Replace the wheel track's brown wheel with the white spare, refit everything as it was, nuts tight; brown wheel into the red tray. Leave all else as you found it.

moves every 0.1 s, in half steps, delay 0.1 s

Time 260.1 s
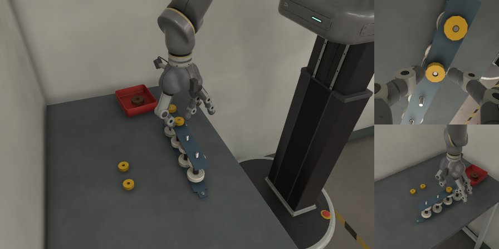C539 R496622413500600500562500578035t500470676i530605672m500528678r470606671e543467397

R500500500500392500500i500512491r500513490
R499498502500392500500i500511491r500511491
R499500502500394500500
R500500500500394500500
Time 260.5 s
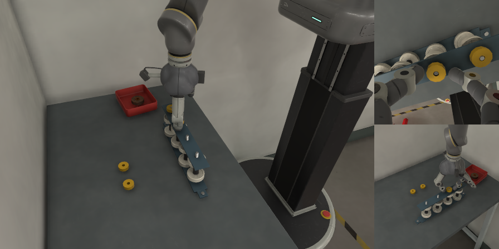C539 R496622413499600500484500599037t500469676i530621660m500529678r470622659e537463407

R500500500501394498500i500503498r500502498
R500500500501394498500
R498500499498394499500
R498498499498396499500
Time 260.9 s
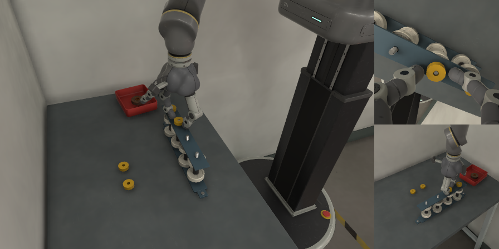C539 R496622412500600500416499554037t500469676i530624657m500529678r470624657e532461416

R500498500500396500500
R501500498500394500500i500502498
R501500498500394500500
R500500500500394500500
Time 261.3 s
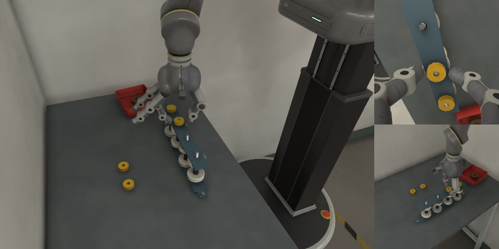C539 R496622412500600500401500485037t500469676i530623658m500529678r470625657e529460422

R502500501501394498500
R502500501501394498500
R500500500500394500500
R500500500500394500500
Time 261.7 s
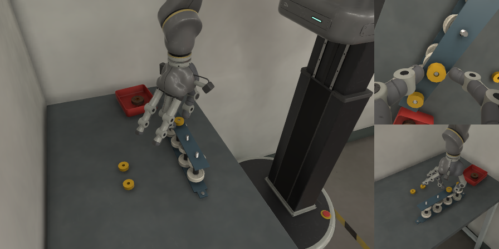C539 R496622412500600500454500411037t500469676i530623659m500529678r470625657e525460430

R500500500500394500500
R502500501500394500500
R502500501500394500500
R500500500500394500500
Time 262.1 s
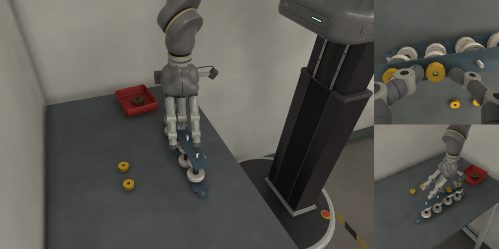C539 R496622412500600500534500406037t500469676i530623659m500529678r470625657e522461438

R500500500500394500500
R501500503500394500500
R501500503500394500500
R500500500500394500500
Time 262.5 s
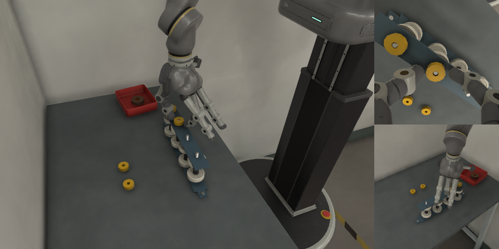C539 R496622412500600500592500462037t500469676i530623659m500529678r470625657e519463447

R500500500500396500500
R500500500500396500500
R499500502500400500500
R499500502500418500500
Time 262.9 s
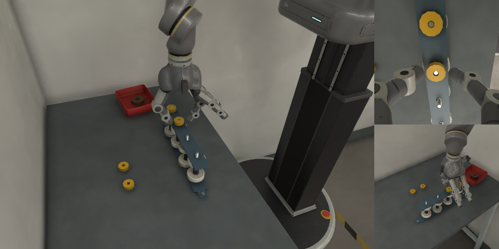C539 R496622412500600500591500541037t500469676i530623659m500529678r470625657e516466455

R500500500500440500500
R500500500500466500500
hold
hold
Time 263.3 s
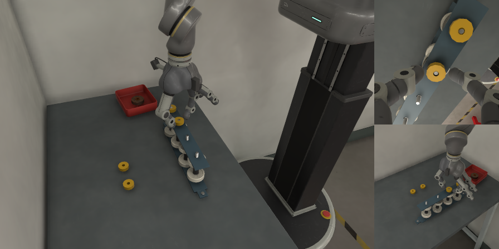C539 R496622413500600500568500573037t500469676i530623659m500529678r470625657e515467457

Rt500503500i500502498m500497500
Rt500505500m500495500
R500500500500500500500
Rt500504500m500495500
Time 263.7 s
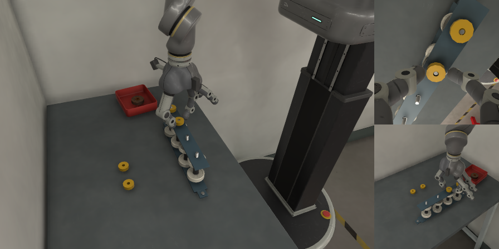C539 R496622413500600500569500572031t500472676i530622659m500526678r470625657e515467457

Rt500504500m500495500
Rt500500501m500499500
Rt500504499i500501499m500494498r500498502
Rt500508497i500498502m500488495r500494505
R502500501500502500500t500511496i500494505m500484494r500493506
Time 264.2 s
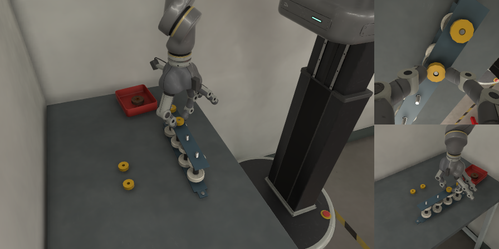C539 R496622413500600500569500573025t500474676i530621660m500522678r470624657e515467457

R502500501500520500500i500492507r500492506
R501500498500544500500t500511496i500491507m500484494r500492506
R501500498500572500500i500493505r500492506
R501500498500592500500i500495504r500492505
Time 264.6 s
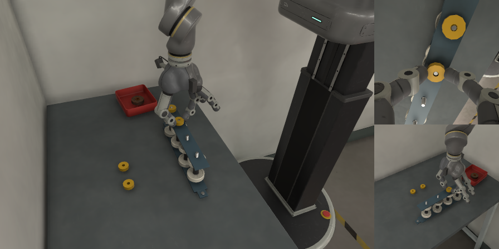C539 R496622412500600500589500546023t500475675i530612668m500521677r470613666e516466454

R501500498500602500500r500492505
R501500498500606500500r500492505
R501500498500608500500r500492505
R500500500500608500500r500492505
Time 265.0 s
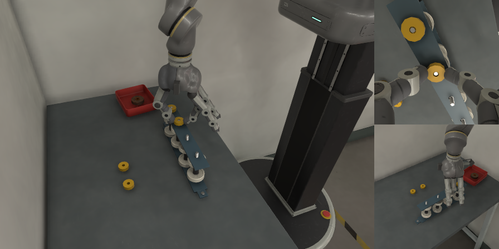C539 R496622412500600500595500468023t500475675i530607671m500521677r470604672e519463446

R500500500500606500500r500491504
R500500500500606500500
R500500500500608500500
R500500500500606500500
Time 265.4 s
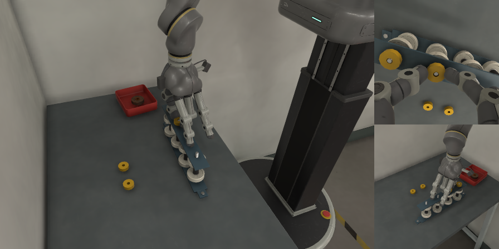C539 R496622412500600500539500408023t500475675i530606671m500521677r470595676e522461438

R500500500500606500500
R500500500500606500500
R500500500500608500500
R500500500500608500500
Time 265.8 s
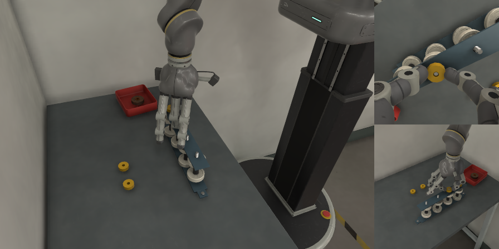C539 R496623412500600500459500409023t500475675i530606671m500521677r470595676e525461431

R499500502500606500500
R499500502500606500500
R499500502500606500500
R502500501500606500500
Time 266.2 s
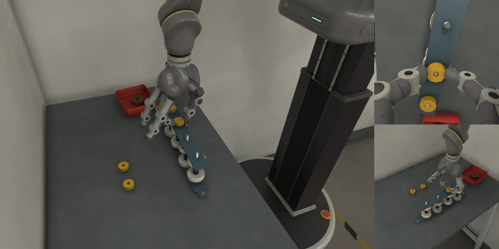C539 R496623412500600500405500469023t500475675i530606671m500521677r470595676e528461424

R502500501500606500500
R502500501500606500500
R502500501500606500500
R502500501500608500500
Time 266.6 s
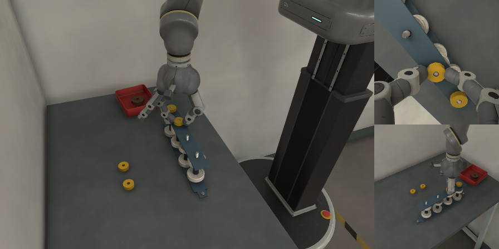C539 R496623412500600500413500549023t500475675i530606671m500521677r470595676e531461417

R502500501500606500500e524506458
R502500501500606500500
R502500501502606501500
R502500501502606501500
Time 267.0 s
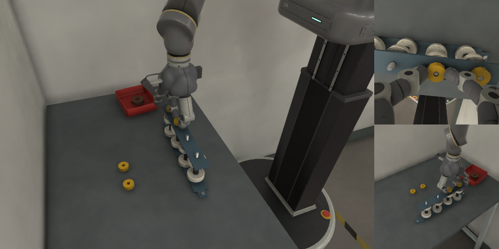C539 R496623413500600500468500595023t500475675i530606671m500521677r470595676e535463410

R502500501500606500500
R502500501500606500500
R503500499500606500500
R503500499502606501500
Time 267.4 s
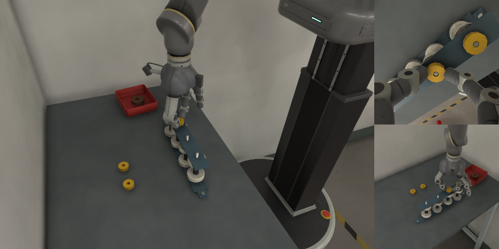C539 R496623413500600500548500588023t500475675i530606671m500521677r470595676e541466400

R503500499502606501500
R501500498500606500500
R500500500500588500500
R500500500500564500500
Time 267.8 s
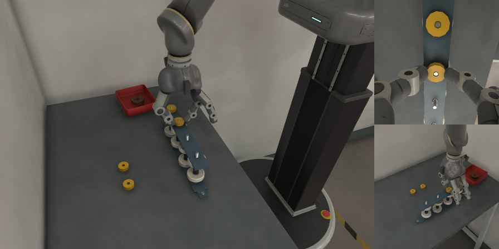C539 R496623412500600500598500519023t500475675i530606671m500521677r470595676e549474388

R500500500500538500500
hold
hold
R502498501t500510497i500501499m500487496r500499501
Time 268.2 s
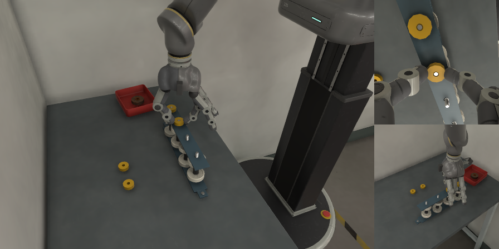C539 R496623412500600500600500502023t500475675i530606671m500521677r470595676e550475386

Rt500504499i500501500m500495499r500500501
R500498500t500499500m500501500r500500499
R500498500500496500500t500498500i500502499m500502500r500500499
R502498501500476500500t500497500m500503500
R502498501500452500500t500496500i500499501m500503500r500501500
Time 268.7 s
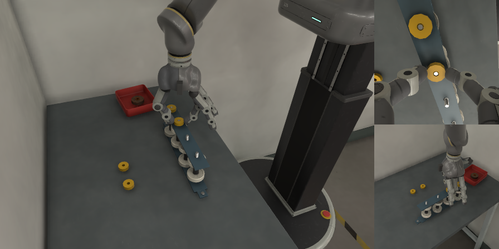C539 R496622412500600500600500506027t500473676i530607671m500523678r470594675e550474387

R500500500500426500500i500501500m500504500r500502499
R500500500500404500500
R499500502500394500500i500503498r500505498
R499498502500392500500i500508495m500502500r500513494
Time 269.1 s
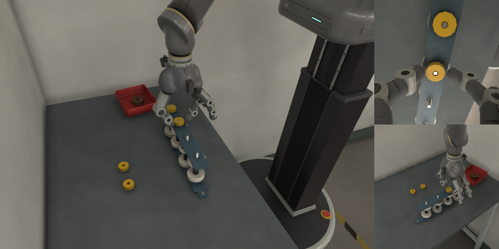C539 R496622412500600500577500563034t500470676i530607671m500527678r470596675e544469395

R499498502500392500500i500514490r500520489
R500500500500392500500t500499500i500511491r500516490
R498500499500394500500i500510492m500501500r500515489
R499500502500394500500i500507494r500510492
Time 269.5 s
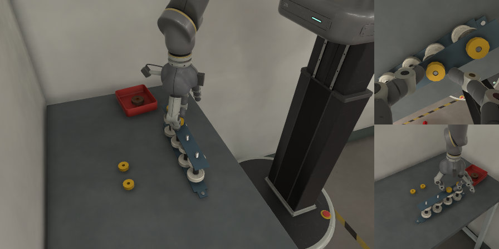C539 R496622413500600500504500600036t500469676i530618662m500528678r470615665e538464405

R500500500498394499500r500508494
R500500500498394499500
R498498499500394500500
R498498499500394500500i500501499
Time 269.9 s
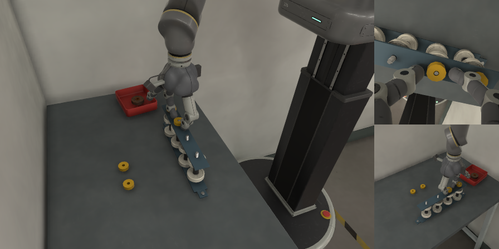C539 R496622413500600500429500571037t500469676i530624658m500529678r470625657e533461414

R500500500500394500500
R500500500500394500500
R500500500501394498500
R500500500501394498500
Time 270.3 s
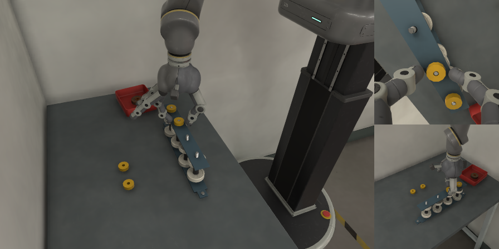C539 R496622412500600500400500495037t500469676i530625657m500529678r470625657e529461422

R501500498500394500500
R500500500500394500500
R502500501500396500500
R502500501500394500500
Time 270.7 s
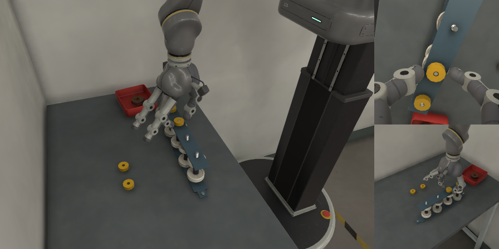C539 R496622412500600500436500423037t500469676i530625657m500529678r470625657e526460429

R500500500500394500500
R500500500500394500500
R502500501500394500500
R502500501501394498500
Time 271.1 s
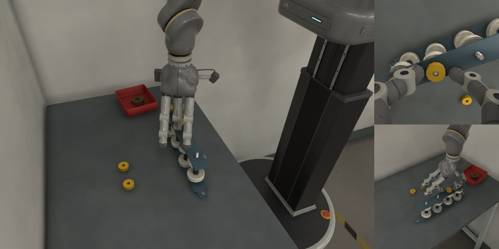C539 R496622412499600500504500400037t500469676i530625657m500529678r470625657e524461434

R502500501501394498500
R500500500500394500500
R500500500500394500500
R501500503500394500500
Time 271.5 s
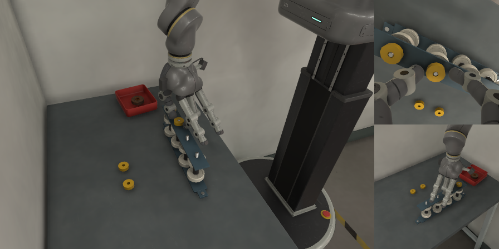C539 R496622412500600500583500444037t500469676i530625657m500529678r470625657e520463444

R499500502500394500500
R500500500500396500500
R500500500500396500500
R500500500500400500500
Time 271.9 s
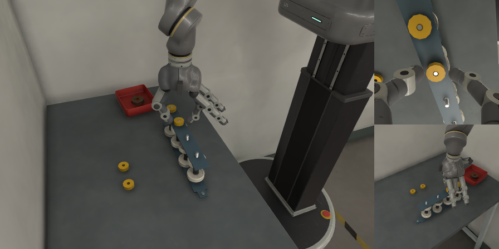C539 R496622412500600500599500512037t500469676i530625657m500529678r470625657e517464450

R501500503498418499500
R501500503500438500500
R500500500500466500500
R501500498500490500500
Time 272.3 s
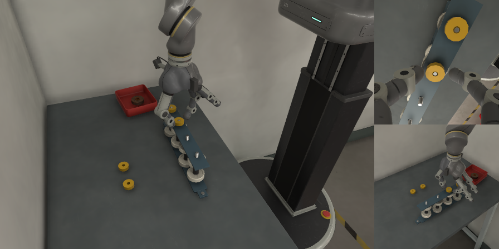C539 R496622413500600500570500572037t500469676i530625657m500529678r470625657e515467457

hold
hold
Rt500505500m500496500
hold
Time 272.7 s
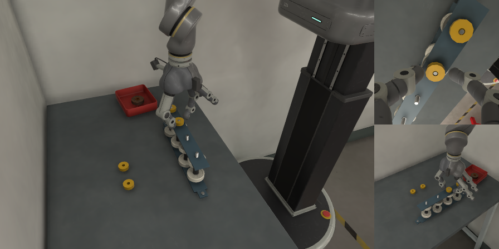C539 R496622413500600500569500573036t500469676i530625657m500528678r470625657e516467457

Rm500496500
Rt500505500m500496500
Rt500499500m500496500
R500500500t500501500m500499500
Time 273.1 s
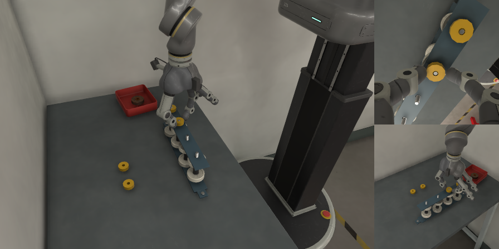C539 R496622413500600500569500573027t500473676i530625657m500523678r470625657e516467457

Rt500503499i500499501m500497499
Rt500508498i500493506m500491497r500496503
Rt500512496m500485494r500492506
Ri500492506r500493506
R500500500500510500500t500512496i500492506m500484494r500492506
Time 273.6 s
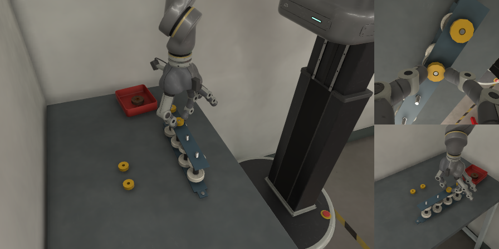C539 R496622413500600500569500573023t500475675i530619662m500521677r470619661e516467457

R500500500500530500500i500492506m500485495r500492506
R500498500500556500500i500492505r500492506
R500498500500582500500i500492505r500492505
R500500500500596500500i500492505r500492505
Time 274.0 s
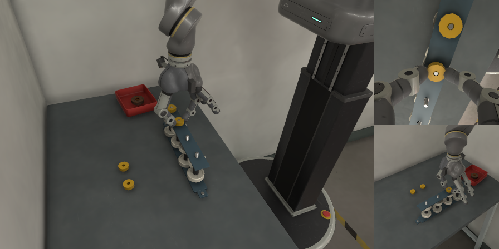C539 R496622412500600500592500539023t500475675i530608669m500521677r470610669e517465453

R500500500500602500500i500492505r500492505
R500500500500602500500i500492505r500492504
R500500500500602500500
R500500500500602500500
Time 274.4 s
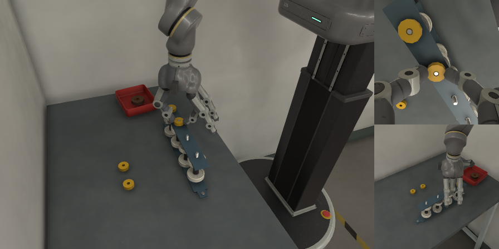C539 R496622412500600500592500462023t500476675i530600675m500521677r470600674e519463446

R500500500500602500500i500498501r500495502
R500500500500600500500
R500500500500600500500
R500500500500602500500
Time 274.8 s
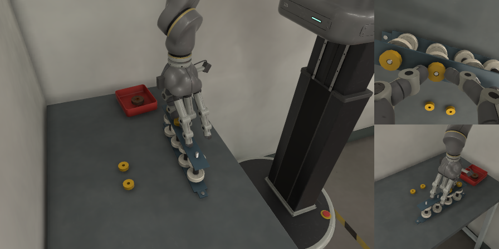C539 R496623412500600500538500408023t500476675i530598675m500521677r470595676e522462438

R500500500500602500500
R500500500500600500500
R500500500500600500500
R500500500500602500500
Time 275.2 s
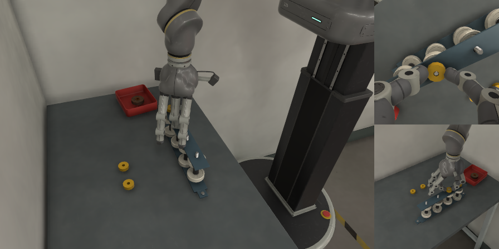C539 R496623412500600500461500408023t500476675i530598675m500521677r470595676e525461431

R500500500500600500500
R500500500500600500500
R500500500500600500500
R500500500500600500500
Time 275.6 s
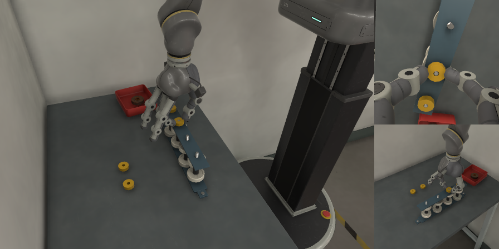C539 R496623412500600500407500462023t500476675i530598675m500521677r470595676e527461425

R500500500500600500500
R499500502500600500500
R501500503499602502500
R502500501499596502500
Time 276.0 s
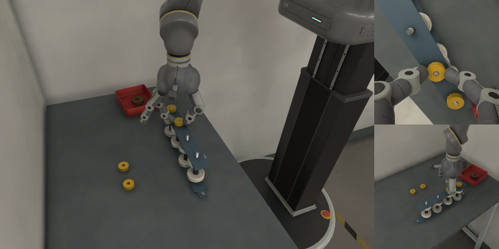C539 R496623412500600500405500530023t500476675i530598675m500521677r470595676e530461420

R500500500500586500500
R500500500500564500500
R500500500500530500500
hold
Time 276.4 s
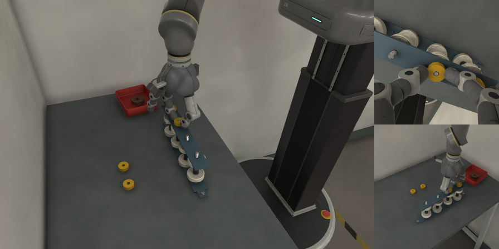C539 R496623412500600500436500577023t500476675i530598675m500521677r470595676e533462414

hold
R499502502500512500500t500514495m500479492r500501499
R499504502500526500500t500524490i500501499m500465482r500504498
R500506500500534500500t500531485m500455474r500503499
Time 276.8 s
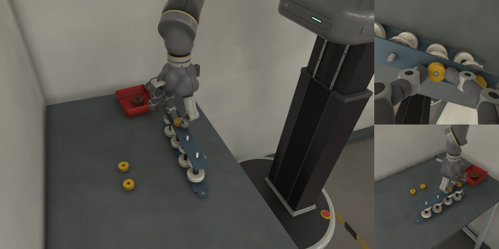C539 R496623413500600500444500583022t500476675i530598675m500520677r470596675e533462413

R500506500500540500500i500499500r500501500
R500506500502544501500t500531485i500497501m500455474r500498501
R502506501502544501500t500531485r500497501
R501506503500542500500
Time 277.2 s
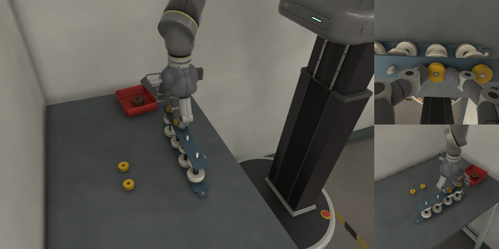C539 R496623412499600500473500596021t500477675i530596676m500520677r470596675e535463409

R501506503500540500500
R501504503501534498500
R501504503501526498500
R501506503500514500500
